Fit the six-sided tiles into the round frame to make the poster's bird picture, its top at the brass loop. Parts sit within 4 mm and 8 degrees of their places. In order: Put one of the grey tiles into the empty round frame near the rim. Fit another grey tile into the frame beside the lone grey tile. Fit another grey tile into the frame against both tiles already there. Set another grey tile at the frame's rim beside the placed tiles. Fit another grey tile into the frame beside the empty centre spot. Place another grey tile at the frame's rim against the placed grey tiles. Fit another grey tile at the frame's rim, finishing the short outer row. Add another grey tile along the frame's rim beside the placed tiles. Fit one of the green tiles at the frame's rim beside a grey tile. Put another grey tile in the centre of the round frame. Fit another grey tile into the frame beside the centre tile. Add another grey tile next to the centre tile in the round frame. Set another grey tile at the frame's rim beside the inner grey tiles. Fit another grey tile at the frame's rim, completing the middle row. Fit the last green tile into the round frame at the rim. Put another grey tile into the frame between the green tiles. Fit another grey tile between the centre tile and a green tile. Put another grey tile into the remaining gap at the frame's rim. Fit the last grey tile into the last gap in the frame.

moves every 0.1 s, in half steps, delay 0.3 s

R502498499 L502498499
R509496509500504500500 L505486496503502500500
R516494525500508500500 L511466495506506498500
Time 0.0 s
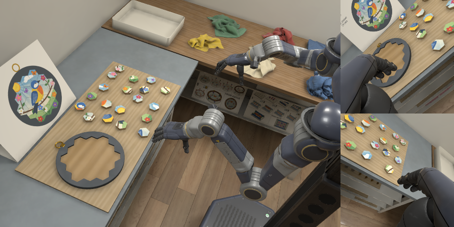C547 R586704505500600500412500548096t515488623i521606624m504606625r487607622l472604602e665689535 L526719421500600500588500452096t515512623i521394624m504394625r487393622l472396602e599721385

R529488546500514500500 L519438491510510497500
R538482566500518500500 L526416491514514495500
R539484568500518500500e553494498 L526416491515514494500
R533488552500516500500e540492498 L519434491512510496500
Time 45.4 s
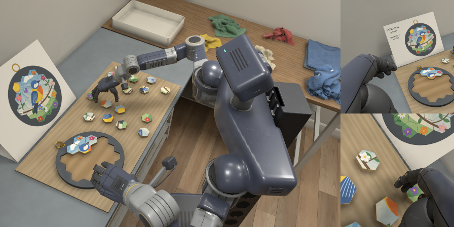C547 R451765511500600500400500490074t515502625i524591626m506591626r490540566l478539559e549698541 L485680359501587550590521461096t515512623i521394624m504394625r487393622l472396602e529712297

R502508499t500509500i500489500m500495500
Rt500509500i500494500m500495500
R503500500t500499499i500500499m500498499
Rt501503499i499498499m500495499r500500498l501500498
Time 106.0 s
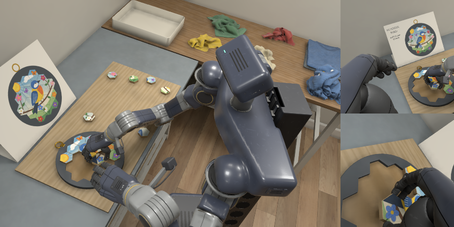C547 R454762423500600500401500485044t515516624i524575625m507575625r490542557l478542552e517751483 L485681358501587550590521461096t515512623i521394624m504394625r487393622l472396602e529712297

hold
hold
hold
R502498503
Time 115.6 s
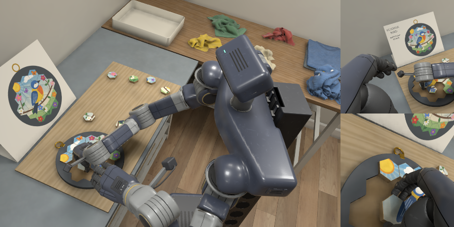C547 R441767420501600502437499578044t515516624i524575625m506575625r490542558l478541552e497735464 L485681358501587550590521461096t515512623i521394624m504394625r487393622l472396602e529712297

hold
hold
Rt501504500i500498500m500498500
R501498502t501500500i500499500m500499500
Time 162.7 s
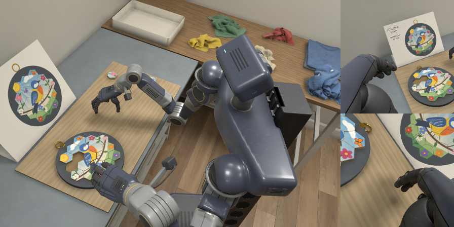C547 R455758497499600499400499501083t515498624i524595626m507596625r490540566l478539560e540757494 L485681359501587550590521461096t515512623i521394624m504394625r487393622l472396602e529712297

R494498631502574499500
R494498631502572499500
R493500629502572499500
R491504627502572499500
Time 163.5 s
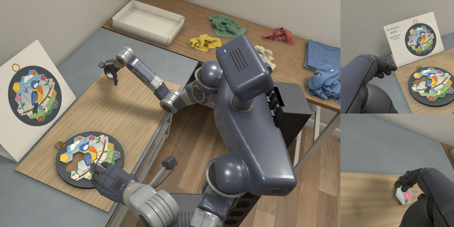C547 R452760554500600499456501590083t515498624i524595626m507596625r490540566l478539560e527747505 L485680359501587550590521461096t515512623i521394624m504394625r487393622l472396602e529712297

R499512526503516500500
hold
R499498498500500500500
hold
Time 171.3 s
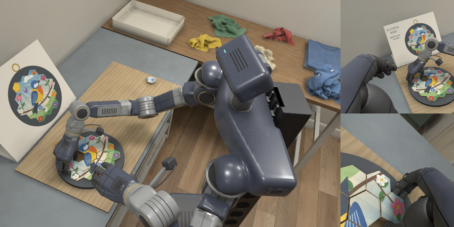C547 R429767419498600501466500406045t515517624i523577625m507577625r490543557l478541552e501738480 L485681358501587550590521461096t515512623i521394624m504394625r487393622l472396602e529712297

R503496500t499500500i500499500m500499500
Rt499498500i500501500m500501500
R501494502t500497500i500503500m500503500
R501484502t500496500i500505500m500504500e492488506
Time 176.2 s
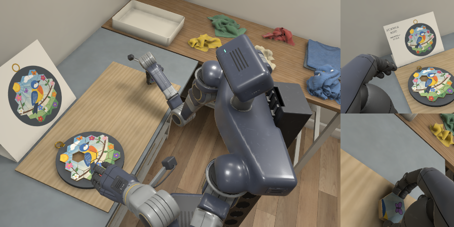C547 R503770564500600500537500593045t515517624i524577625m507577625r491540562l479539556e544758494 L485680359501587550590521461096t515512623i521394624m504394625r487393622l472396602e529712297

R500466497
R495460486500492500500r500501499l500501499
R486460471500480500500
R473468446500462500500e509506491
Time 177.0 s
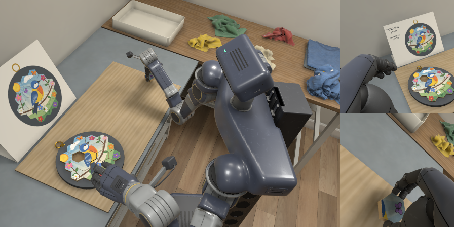C547 R499759555500600500517500599045t515517625i524577625m507577625r490541558l478541553e544759494 L485680359501587550590521461096t515512623i521394624m504394625r487393622l472396602e529712297

R446500391500426500500
R445500394498426501500
R446500396498426501500
R445500394498426501500
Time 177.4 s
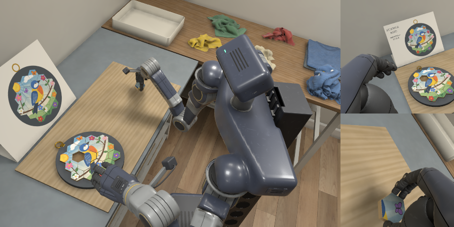C547 R487758532500600501465499594045t515517625i524577625m507577625r490542558l478541552e548762485 L485680359501587550590521461096t515512623i521394624m504394625r487393622l472396602e529712297

R445500394498428501500e496498505
R445500394498428501500
R445498394498426501500
R444500392497426500500
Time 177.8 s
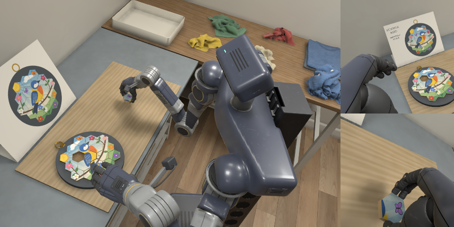C547 R474758508500600500420500560045t515517625i524577625m507577625r490542558l478541552e548762483 L485680359501587550590521461096t515512623i521394624m504394625r487393622l472396602e529712297

R445500394498428501500
R445500394498428501500
R443498395498426501500
R443498395498426501500
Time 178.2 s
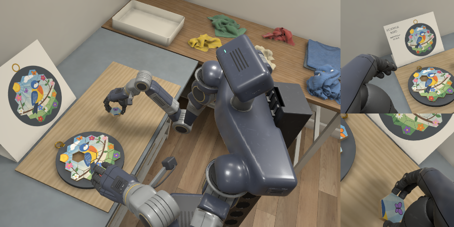C547 R462758484500600500400500508045t515517625i524577625m507577625r490542558l478541552e542760487 L485680359501587550590521461096t515512623i521394624m504394625r487393622l472396602e529712297

R443500395498428501500e422458525
R443500395498428501500
R445502397498428501500
R447506403498434501500
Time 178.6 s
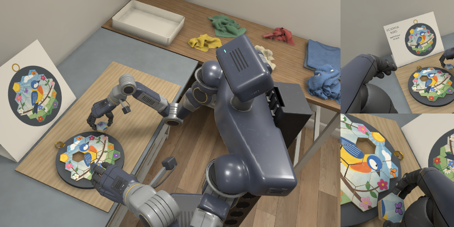C547 R450758460500600500411500454045t515517625i524577625m507577625r490542558l478541552e527753493 L485681359501587550590521461096t515512623i521394624m504394625r487393622l472396602e529712297

R453510415498442501500
R466512436498456501500
R477512458498470501500
R487508482498486501500
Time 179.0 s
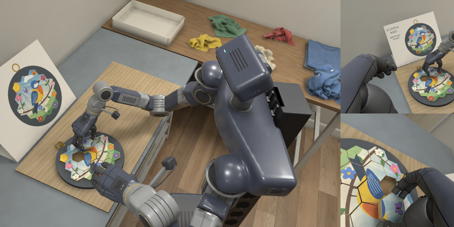C547 R438760438501600500446501416045t515517625i524577625m507577625r490542558l478541552e509742490 L485681359501587550590521461096t515512623i521394624m504394625r487393622l472396602e529712297

hold
hold
hold
R502502503500502497500
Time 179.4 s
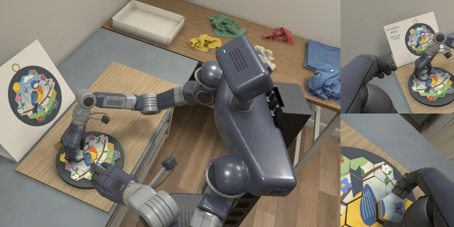C547 R434762430500600500464500407045t515517625i524577625m507577625r490542558l478541552e504739487 L485681358501587550590521461096t515512623i521394624m504394625r487393622l472396602e529712297

R502506503
R502506503502502499500
R502506503
R501506502
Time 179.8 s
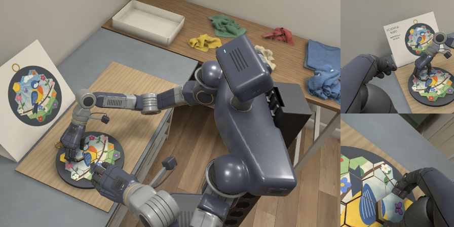C547 R434762430501600500463500407045t515517625i524577625m507577625r490542558l478541552e504739487 L485681359501587550590521461096t515512623i521394624m504394625r487393622l472396602e529712297

R501508502
hold
hold
hold
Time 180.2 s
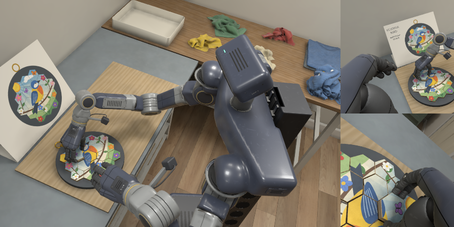C547 R434764430502600500462501407045t515517625i524577625m507577625r490542558l478541552e505740487 L485681359501587550590521461096t515512623i521394624m504394625r487393622l472396602e529712297

Rt500503499i499498500m500499500
Rt500501500i500499500m500499500
R503496500t500498500i500502500m500502500
R503492500t500497500i500503500m500503500
R501482502t500496500i500504500m500504500
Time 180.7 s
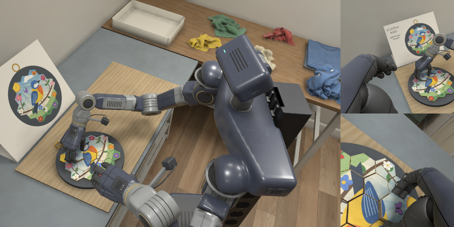C547 R434765430502600500462501407045t515517624i524577625m507577625r490542558l478541552e505740487 L485681359501587550590521461096t515512623i521394624m504394625r487393622l472396602e529712297

R504470502t500492500i500508500m500508500r500500502l500500502
R510450503t500485500i500515500m500515500r500498503l500500503
R518432507t500486500r500499506l500499503
R533418511l500500503
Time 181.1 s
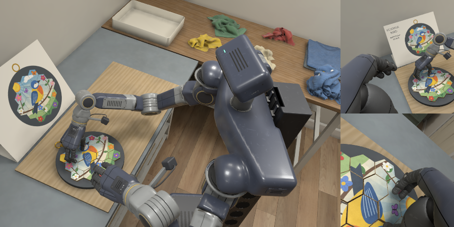C547 R434762430502600501462501407052t515513624i524580625m507581625r490542558l478541552e504739487 L485681359501587550590521461096t515512623i521394624m504394625r487393622l472396602e529712297

R545414514i500503500r500500504l500500502e491478521
R555418517l500500502
R559430519r500500502
R551448515
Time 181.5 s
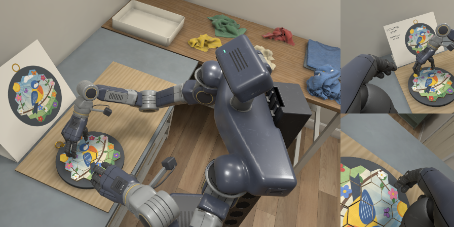C547 R439747432501600500462501407081t515499625i524594625m507595625r490540563l478540556e502735490 L485681358501587550590521461096t515512623i521394624m504394625r487393622l472396602e529712297

R537466510l501500501
R519484506
Rl500499501
Rl500499501
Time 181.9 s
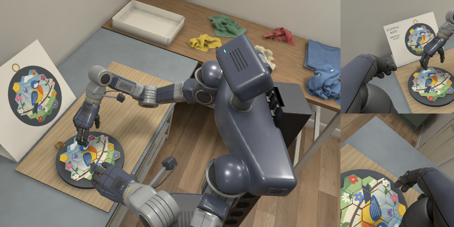C547 R450733435501600500462501407082t515498624i524595625m507595625r490540566l478540558e502733494 L486680359501587550590521461096t515512623i521394624m504394625r487393622l472396602e529712297

hold
hold
hold
hold
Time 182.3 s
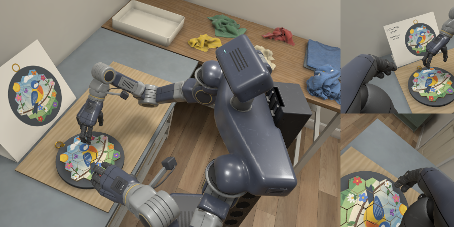C547 R451732436502600501462501407082t515498624i524595625m507595625r490540566l478539559e502733494 L485681359501587550590521461096t515512623i521394624m504394625r487393622l472396602e529712297

hold
hold
hold
hold
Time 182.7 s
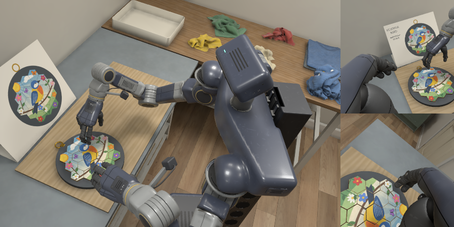C547 R451732436502600501462501407082t515498624i524595625m507595625r490540566l478539559e502733494 L485681359501587550590521461096t515512623i521394624m504394625r487393622l472396602e529712297

hold
hold
hold
hold
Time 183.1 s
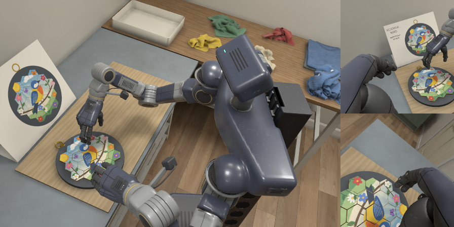C547 R451732436502600501462501407082t515498624i524595625m507595625r490540566l478539559e502733494 L485681359501587550590521461096t515512623i521394624m504394625r487393622l472396602e529712297

done
